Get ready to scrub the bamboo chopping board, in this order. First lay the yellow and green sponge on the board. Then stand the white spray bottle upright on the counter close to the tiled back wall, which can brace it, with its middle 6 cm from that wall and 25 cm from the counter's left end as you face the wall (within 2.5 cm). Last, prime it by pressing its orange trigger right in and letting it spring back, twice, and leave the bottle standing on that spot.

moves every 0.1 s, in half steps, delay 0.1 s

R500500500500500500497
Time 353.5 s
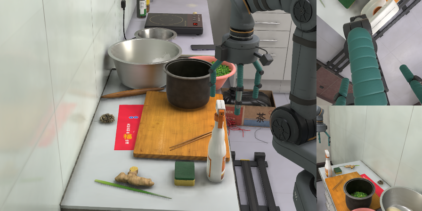C527 R557649545500600500507500600128e588566495

R489500488500500497500
R473500470501500494491
R447500455500498490500
R423500452502498486491
R405502473503498483500
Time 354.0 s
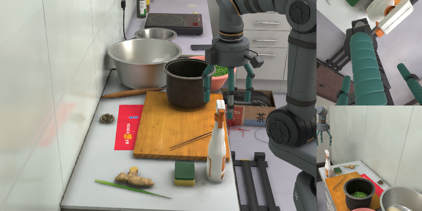C527 R549649538505600501506499600118e584566493

R397504498501498482492
R407524521501500484500
R423552537500500490500
R444576541501498494500
R462590543
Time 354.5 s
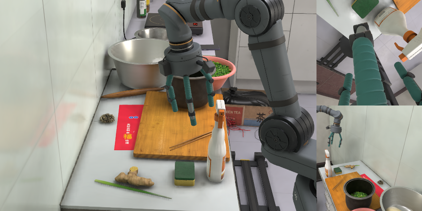C527 R525656540520598501505498600108e559571503

R475596541
R485600541
R492602540
R496602538501500504500
R498588534
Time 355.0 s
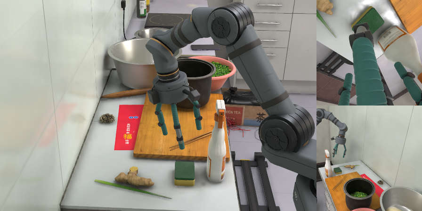C527 R519683551521598501505497600108e545581516

R500570527
R500544517
hold
R502502503
hold
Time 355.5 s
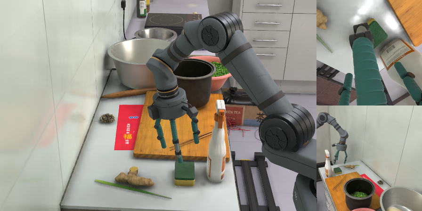C527 R519696555520598502505497600108e540589523

hold
hold
R503516500500500500497
R506534498500500500494
R509552498
